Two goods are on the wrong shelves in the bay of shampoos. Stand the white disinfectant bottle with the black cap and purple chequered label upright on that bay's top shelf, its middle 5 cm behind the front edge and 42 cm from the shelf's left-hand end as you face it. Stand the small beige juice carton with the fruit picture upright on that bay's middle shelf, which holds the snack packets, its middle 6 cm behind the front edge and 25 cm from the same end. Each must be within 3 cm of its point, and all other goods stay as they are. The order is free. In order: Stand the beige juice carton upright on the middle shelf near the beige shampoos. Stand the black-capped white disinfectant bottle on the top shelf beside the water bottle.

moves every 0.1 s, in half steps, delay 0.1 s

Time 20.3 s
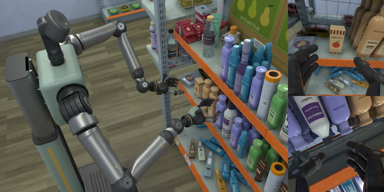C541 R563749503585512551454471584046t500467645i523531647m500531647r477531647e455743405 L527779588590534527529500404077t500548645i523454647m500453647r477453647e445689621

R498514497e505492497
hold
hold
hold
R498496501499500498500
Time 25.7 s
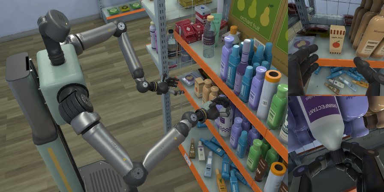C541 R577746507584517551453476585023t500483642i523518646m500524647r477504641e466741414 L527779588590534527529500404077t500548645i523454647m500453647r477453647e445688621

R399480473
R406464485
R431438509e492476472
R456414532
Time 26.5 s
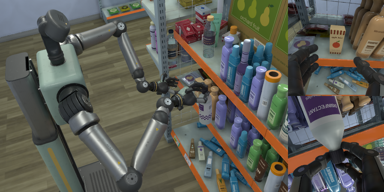C541 R552721511585517551454476585023t500482643i523518646m500523647r477504641e462734403 L527779588590534527529500404077t500548645i523454647m500453647r477453647e445689621

R480400547
R482402546
R481400549
R480404547
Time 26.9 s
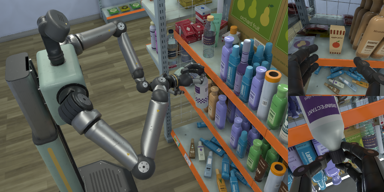C541 R548700521584516551453476585023t500482643i523518646m500523647r477504641e475731415 L527778588590534527529500404077t500548645i523454647m500453647r477453647e445689621

R480402547
R480400547498500501500e575428611
R480402547e569392587
R479402546498500501500e554360558
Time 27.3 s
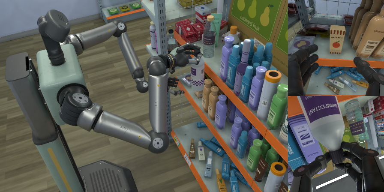C541 R545680532584516551453476585023t500482643i523518646m500523647r477504641e491721437 L527779588590534527529500404077t500548645i523454647m500453647r477453647e445689621

R480402545e537348538
R487404543e518352522
R508418544e506384513
R532436541e499422505
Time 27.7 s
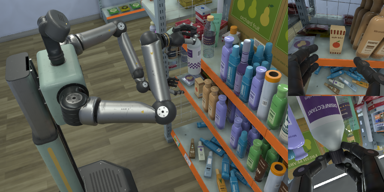C541 R544658543584517551453476585023t500482643i523518646m500523647r477504641e499684447 L527778588590534527529500404077t500548645i523454647m500453647r477453647e445689621

R552466536e499472505
R567482529
R572496526t500523489i500482493m500475490
R571496524
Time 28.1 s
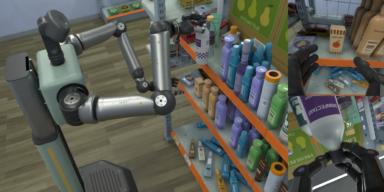C541 R556654550584518551454476585023t500482643i523518646m500523647r477504641e499679449 L527779588590534527529500404077t500548645i523454647m500453647r477453647e445689621

R565502521
R555506518
R534516510
R512520504
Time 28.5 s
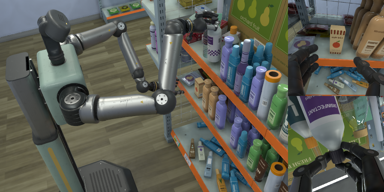C541 R570657555584518551453476585023t500482643i523518646m500523647r477504641e500681451 L527779588590534527529500404077t500548645i523454647m500453647r477453647e445689621

R502514499
R496502498501500497500
hold
hold
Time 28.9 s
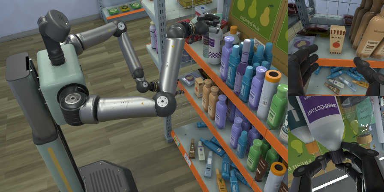C541 R570660555584517551453477585023t500482643i523518646m500523647r477504641e500683450 L527778588590534527529500404077t500548645i523454647m500453647r477453647e445689621

hold
hold
R496494498
R495494496
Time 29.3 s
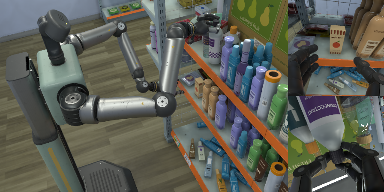C541 R571660555584517551453477585023t500482643i523518646m500523647r477504641e500684450 L527779588590534527529500404077t500548645i523454647m500453647r477453647e445689621

hold
R496496498
hold
hold
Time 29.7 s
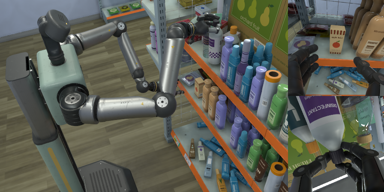C541 R570660554584517551453477585023t500482643i523518646m500523647r477504641e500684450 L527779588590534527529500404077t500548645i523454647m500453647r477453647e445689621

hold
Rt500523490i500482492
R495498499
R495502499
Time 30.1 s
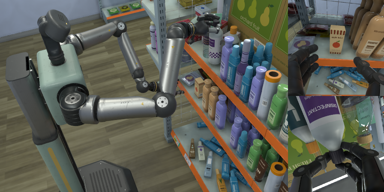C541 R571660554584517551453477585023t500482643i523517645m500523647r477504641e500684450 L527779588590534527529500404077t500548645i523454647m500453647r477453647e445689621

R497506499
R497508499
R497508499
R495508499
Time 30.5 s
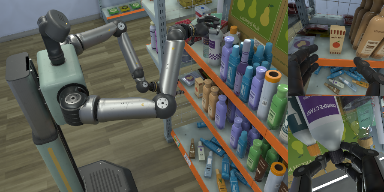C541 R571662555584517551453477585023t500481644i523517645m500522647r477504641e500685449 L527779588590534527529500404077t500548645i523454647m500453647r477453647e445689621

R495506499
R497496499
hold
hold
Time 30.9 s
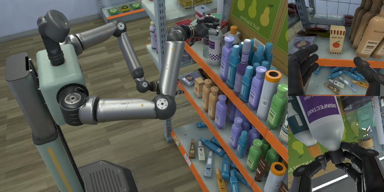C541 R571662554584517551453477585023t500481644i523517645m500522646r477504641e500685449 L527779588590534527529500404077t500548645i523454647m500453647r477453647e445689621

hold
hold
R495496499
Rt500520492i500487495m500480493
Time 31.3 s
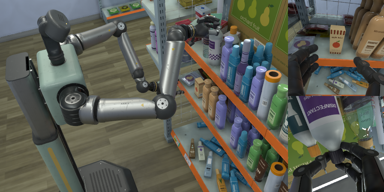C541 R571662554584517551453477585023t500481644i523517645m500522646r477504641e500685449 L527779588590534527529500404077t500548645i523454647m500453647r477453647e445689621

Rt500508498i500495499m500492498
Rt500499500i500501500m500501500
Rr500501500
Rt500500499r500502500
Rt500500499i500501499m500500499
Rt500498500i500502500m500502500r500503501
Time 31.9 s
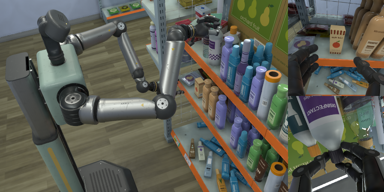C541 R571662554584517551453477585028t500478644i523519645m500524647r477505641e500685449 L527778588590534527529500404077t500548645i523454647m500453647r477453647e445689621

Rt500494500i500508501m500507500r500511503
Rt500488500i500512501m500510500r500520504
Rt500488500i500511501r500521504
R497500499t500493501m500504500r500517503
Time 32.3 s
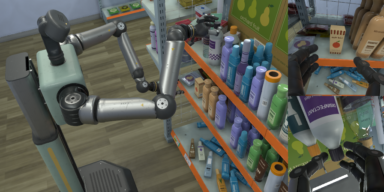C541 R570662554584516551453477585042t500472644i523527646m500531647r477518644e500685449 L527778588590534527529500404077t500548645i523454647m500453647r477453647e445689621

Rm500500499
R496500498m500499500r500505501
R486498492m500499500
R471496483r500502500
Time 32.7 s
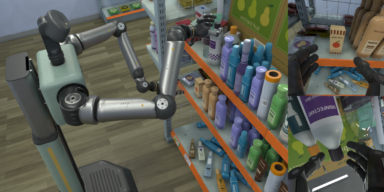C541 R570662554584517551453477585048t500467645i523531646m500533646r477531646e500686448 L527779588590534527529500404077t500548645i523454647m500453647r477453647e445689621

R452494471r500501500
R437494461
R426496456
R424496453
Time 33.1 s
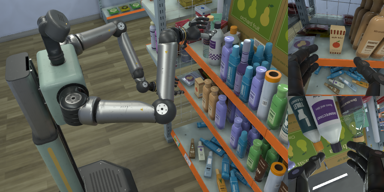C541 R559662548584516551453477585048t500467645i523531646m500532646r477532646e499687444 L527778588590534527529500404077t500548645i523454647m500453647r477453647e445689621

R428496455e496482474
R434494461e497458472
R449496470e491454470
R464496480499500503500e492456479
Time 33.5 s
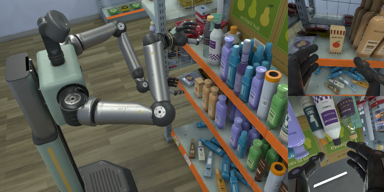C541 R545661539584515551453477585048t500467645i523531646m500532646r477532646e498684438 L527778588590534527529500404077t500548645i523454647m500453647r477453647e445689621

R481500488e495476489
hold
hold
hold
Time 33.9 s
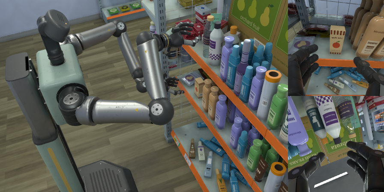C541 R542661537584517551453476585048t500467645i523531646m500532646r477532646e497677435 L527778588590534527529500404077t500548645i523454647m500453647r477453647e445688621

hold
hold
hold
R496498500
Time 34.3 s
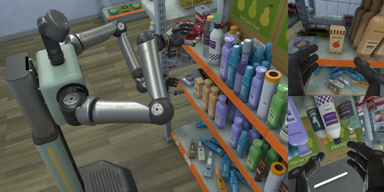C541 R542661537584517551453476585048t500467645i523531646m500532646r477532646e497677435 L527778588590534527529500404077t500548645i523454647m500453647r477453647e445689621

hold
hold
hold
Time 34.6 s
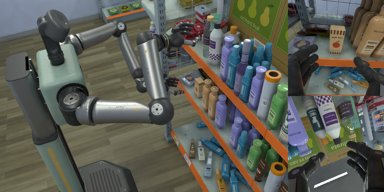C541 R542661537584517551453476585048t500467645i523531646m500532646r477532646e497677435 L527778588590534527529500404077t500548645i523454647m500453647r477453647e445689621

hold
hold
hold
hold
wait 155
done
